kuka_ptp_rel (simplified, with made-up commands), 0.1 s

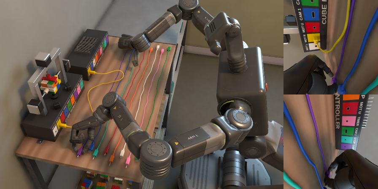R joints 132 38 -120 100 48 -89 47, 646 -328 13, 0 -77 -64, 100 0 0, 5, tips 15 33 125, 16 63 126, 6 44 74, -10 40 66, -21 39 59. L joints 119 46 -102 98 37 -93 36, 651 361 13, -1 77 -64, -100 -1 0, 8, tips 15 -30 124, 15 -63 125, 6 -43 74, -10 -40 66, -21 -39 60. Torso joints 91. Base. Camera 275 922 930, 16 -69 -70, -97 -23 0

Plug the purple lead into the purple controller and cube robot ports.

R: GRIP(0.0)
R: SET_thumb({thumb_x 0.0, thumb_y 2.6, thumb_z -0.1})
R: SET_index({index_x 0.4, index_y -2.8, index_z 0.0})
L: PTP_REL {A1 -0.03, A2 0.01, A3 -0.01, A4 -0.05, A5 -0.02, A6 0.06, A7 -0.01}
L: GRIP(9.2)
L: SET_index({index_x 0.5, index_y 1.8, index_z -0.1})
